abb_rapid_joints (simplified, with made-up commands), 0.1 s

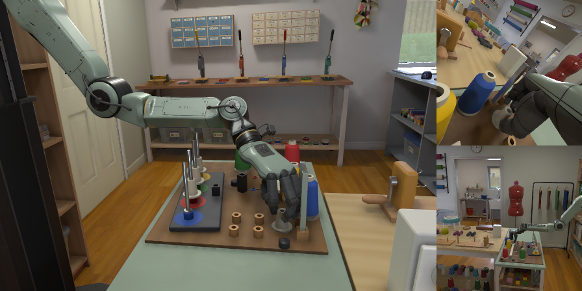R joints -5 29 60 -43 -60 63, 781 -58 913, 16 -16 -97, 68 -70 22, 35, tips 19 29 149, 31 83 150, 8 83 150, -13 49 79. Torso joints 775. Camera 846 -699 1282, -30 90 -31, 95 30 -4
MoveAbsJ [-5.1,28.8,60.3,-43.0,-60.2,63.1], v10, fine, tool0;
g_MoveTo 35.3;
Set_thumb [18.9,28.5,148.7];
Set_index [30.7,82.7,150.0];
Set_middle [7.7,83.1,150.2];
Set_ring [-13.4,48.7,79.2];
Set_torso [775.3];

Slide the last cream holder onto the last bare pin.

MoveAbsJ [-5.1,28.8,60.3,-43.0,-60.3,63.0], v10, fine, tool0;
g_MoveTo 26.1;
Set_thumb [19.9,33.5,148.7];
Set_index [30.7,77.7,150.0];
Set_middle [7.7,77.1,150.2];
Set_ring [-13.4,48.5,78.7];
